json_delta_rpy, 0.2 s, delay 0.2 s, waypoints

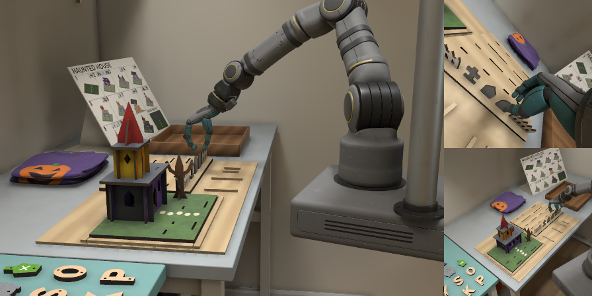R 529 -110 75, 0 0 -100, 96 29 0, 16, tips 13 25 105, 17 53 106, 4 53 105. Base. Camera -150 1154 415, 42 -87 -23, -90 -43 -1

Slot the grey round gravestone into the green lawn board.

{"arm": {"position": {"x": 0.8, "y": 0.2, "z": 0.6}, "rotation": {"roll": 0.1, "pitch": 0.0, "yaw": 0.0}, "thumb": {"thumb_x": 0.1, "thumb_y": -0.2, "thumb_z": 0.0}, "index": {"index_x": 0.0, "index_y": -0.1, "index_z": 0.0}, "middle": {"middle_x": 0.0, "middle_y": 0.4, "middle_z": -0.1}}, "base": {"forward": 0.1, "left": -0.2, "turn_left": 0.0}}
